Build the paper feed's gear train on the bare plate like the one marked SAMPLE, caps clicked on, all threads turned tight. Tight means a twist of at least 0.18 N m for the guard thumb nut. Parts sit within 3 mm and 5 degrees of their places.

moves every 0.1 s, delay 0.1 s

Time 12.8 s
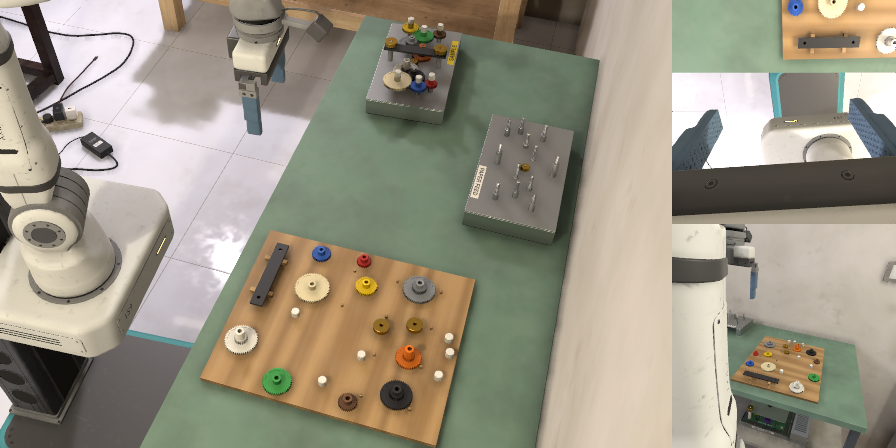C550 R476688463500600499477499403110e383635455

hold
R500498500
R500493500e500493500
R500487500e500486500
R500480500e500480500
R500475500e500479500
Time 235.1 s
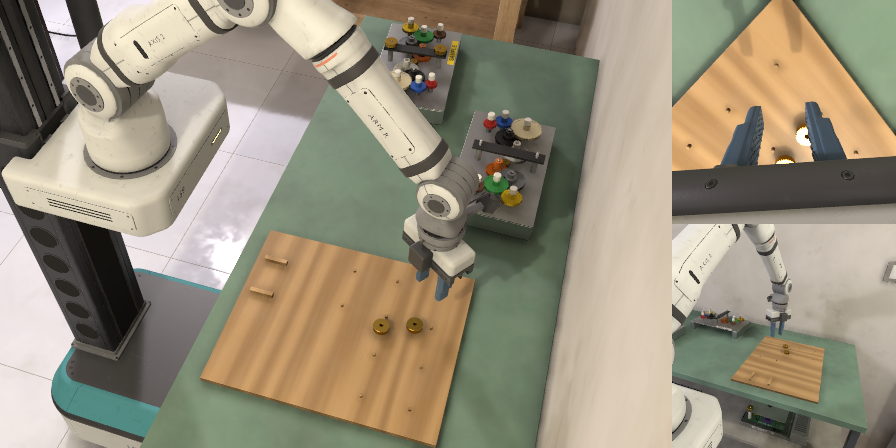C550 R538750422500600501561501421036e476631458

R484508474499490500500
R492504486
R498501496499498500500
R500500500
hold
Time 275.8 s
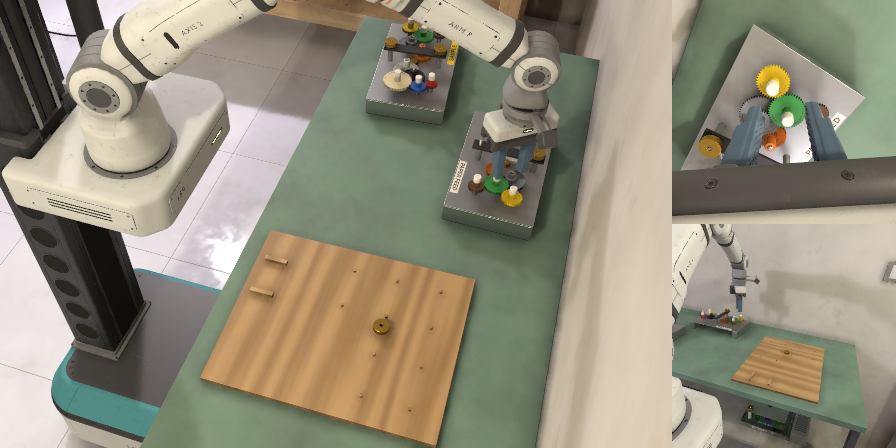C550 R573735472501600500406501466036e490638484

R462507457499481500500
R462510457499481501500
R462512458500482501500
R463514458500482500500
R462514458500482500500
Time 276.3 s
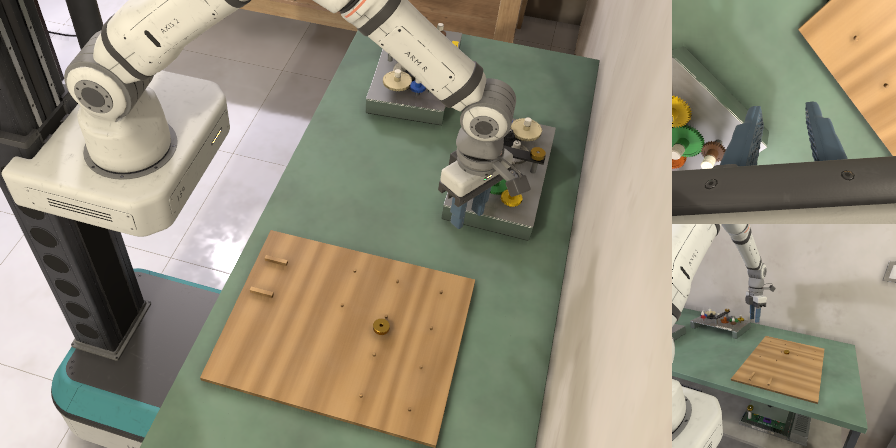C550 R553740450500600500422500437036e480629473

R462514459499481500500
R463514459499481500500
R463515459499481500500
R463514458500482500500
R463514458500482501500
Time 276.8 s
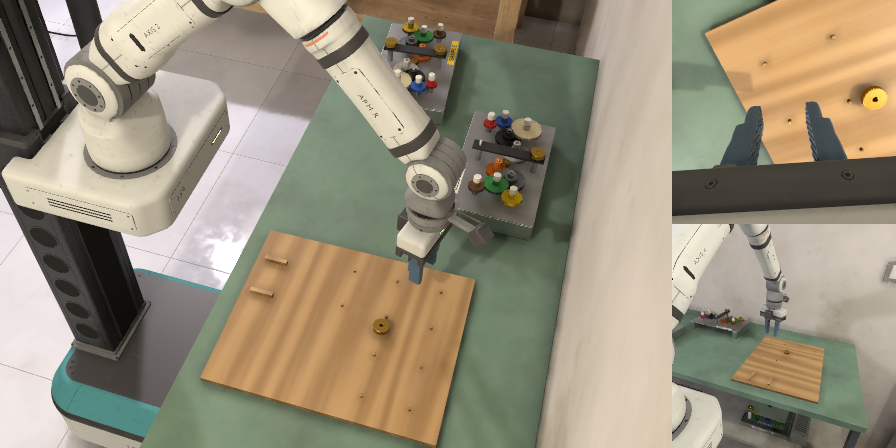C550 R533747429501600500448500415036e473626462

R464514460500483501500
R471512469499486500500
R480507478499490500500
R490503489
R497501496500498500500
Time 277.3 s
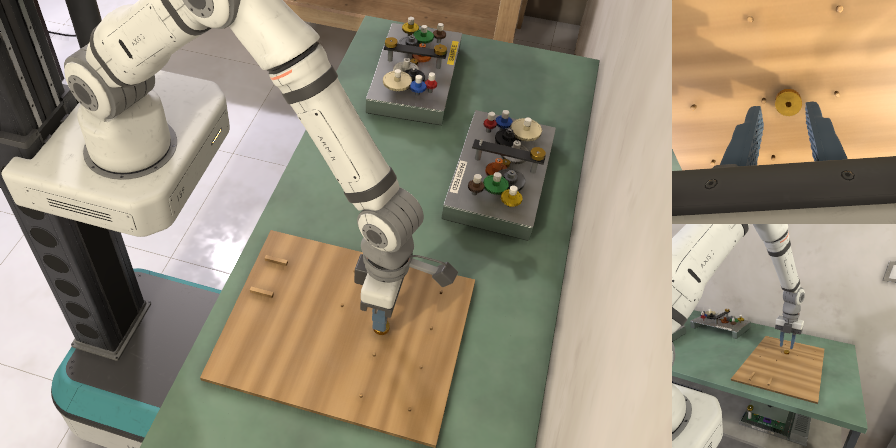C550 R519753413500600500470500405036e467627451

hold
R500500501
hold
hold
R500506500
R500512500
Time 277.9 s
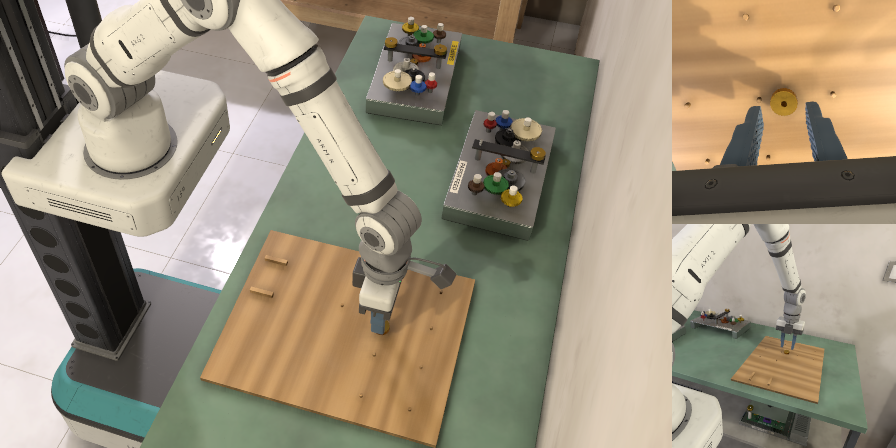C550 R519753412501600500471500404036e467627451

R500515500
R500513500
R500508500
R500504500
R500501500
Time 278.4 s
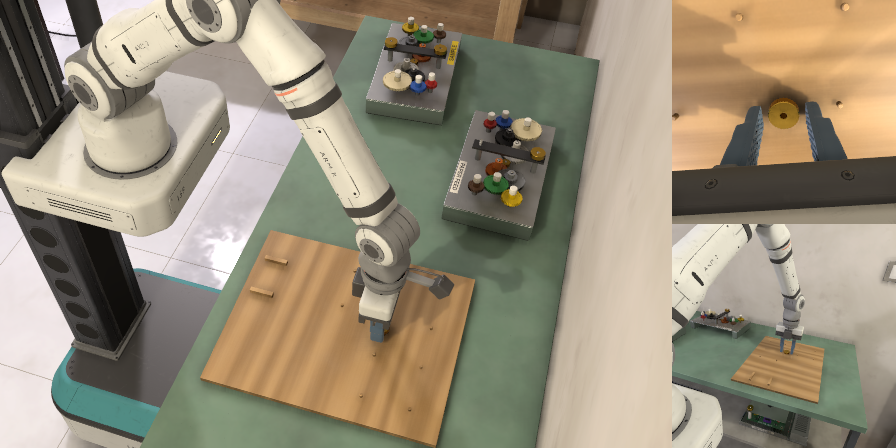C550 R519759412500600500471500404036e470631449

hold
R500500500500500500464
hold
hold
hold
hold
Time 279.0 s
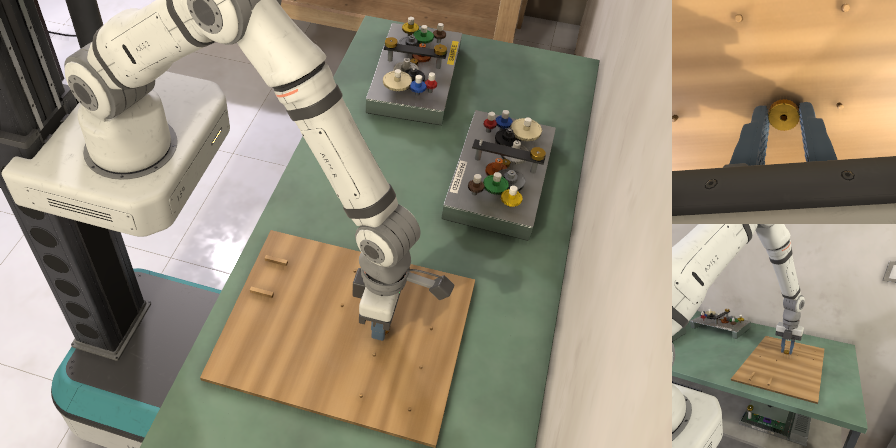C550 R519760412500600500471500404026e470631449

hold
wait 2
R500488500
R500477502
R505467511500496500500
R512465523500492500500
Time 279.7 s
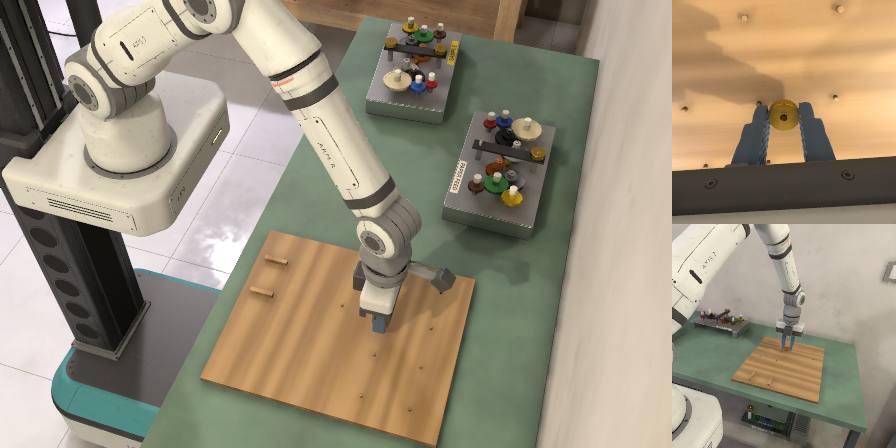C550 R519754413501600500471500404025e468628450

R519472535500487500500
R523482543500484500500
R525489546500482500500
R526490547500482500500
R525489547500482500500
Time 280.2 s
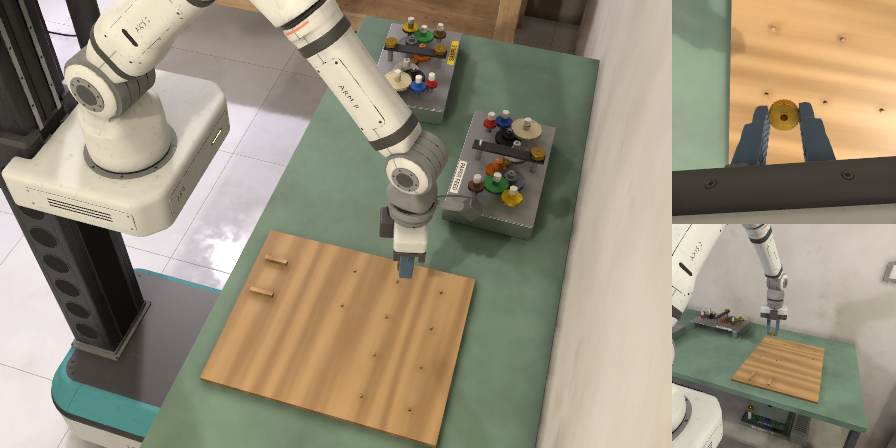C550 R530743432500600500497500400025e468622463

R525488547501483500500
R525489548501483500500
R526490547501482500500
R525490547500482500500
R525490547500483500500
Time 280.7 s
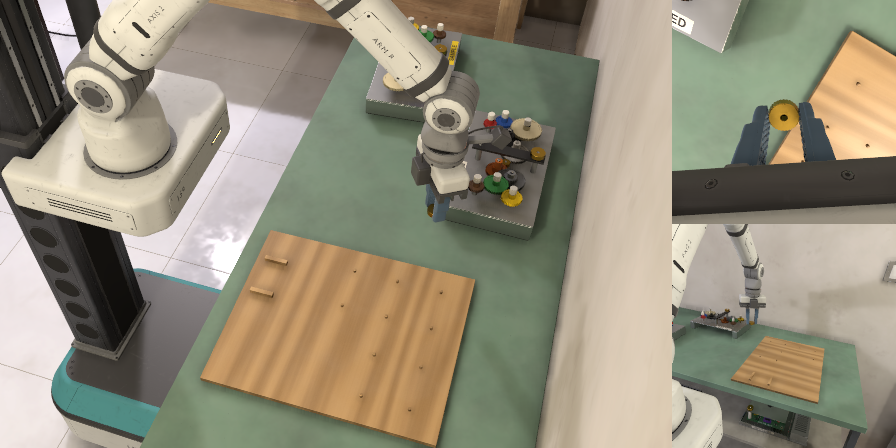C550 R543737457500600500528500404025e472621475

R525492548500483500500
R526495548501482500500
R526498547501482499500
R526500547501482499500
R526500548500482499500
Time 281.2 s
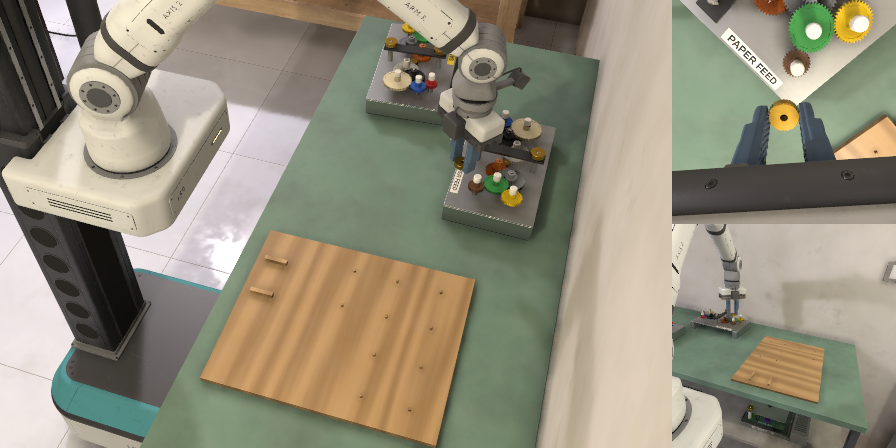C550 R557734481500600500557500418025e478624487

R525500547500483500500
R521500540500485500500
R516501530500488500500
R508502516
R503502506
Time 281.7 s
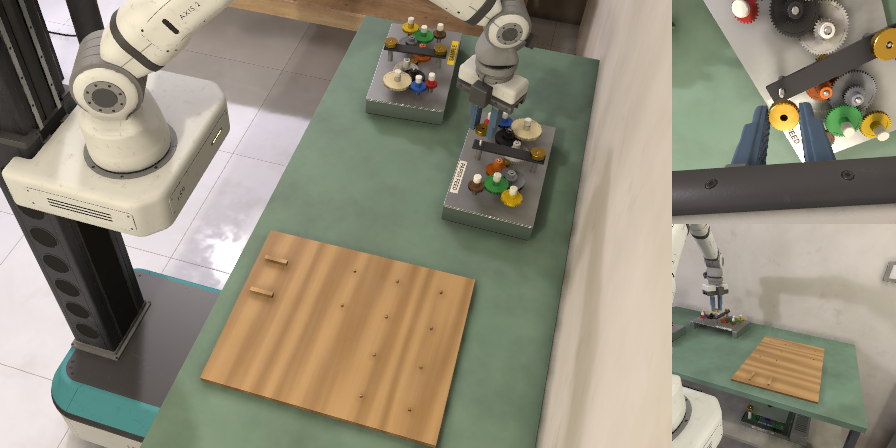C550 R567735500500600500576500434025e486632497

R500501500
hold
hold
R499506500
R499511500
R499512500
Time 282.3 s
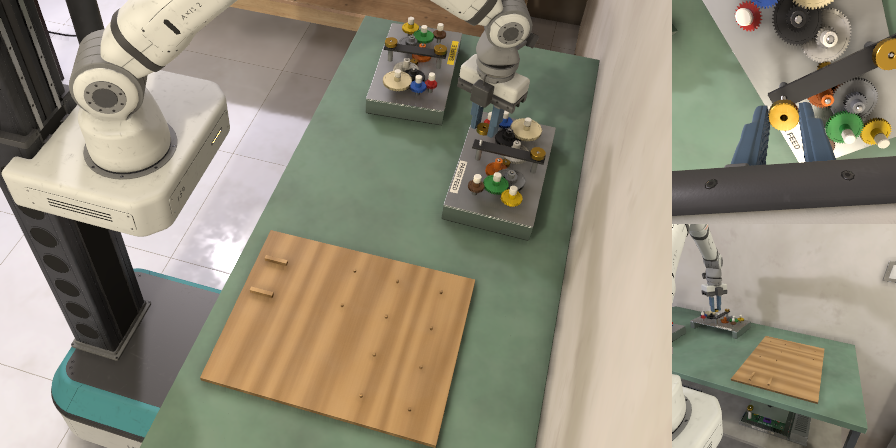C550 R568736502500600500576500435025e487633498

R500508500
R499506500
R500506500
R500507500
R500506500
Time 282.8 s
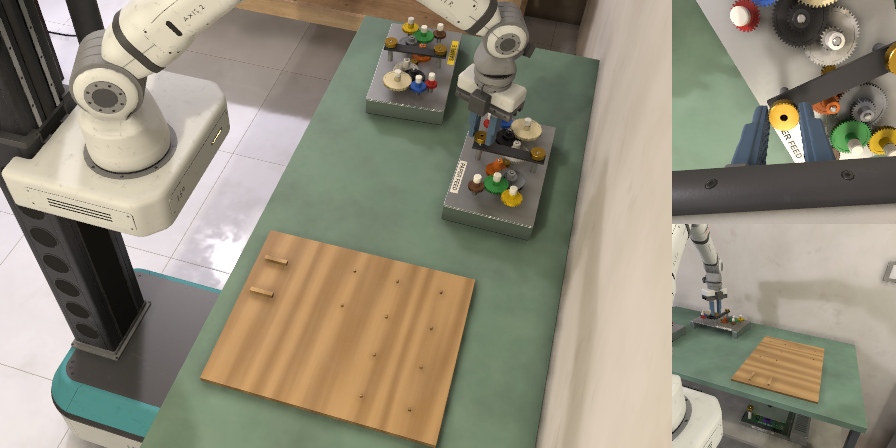C550 R568741502500600500576500435025e488635498

hold
hold
R500502500500520500504
R500502500500541500500
R500502500500552500500
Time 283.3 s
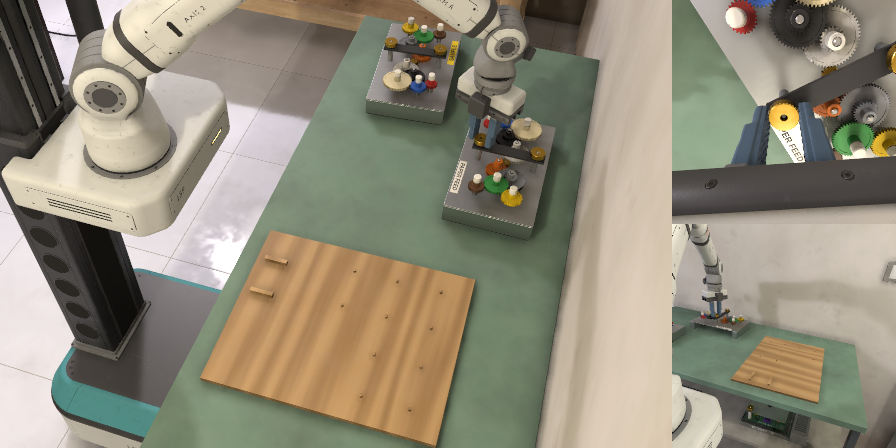C550 R568742502500600500570500429025e488635498

R500502500500554500500
R500502500500554500500
R500502500500554500500
R500502500500553500500
R500502500500553500500
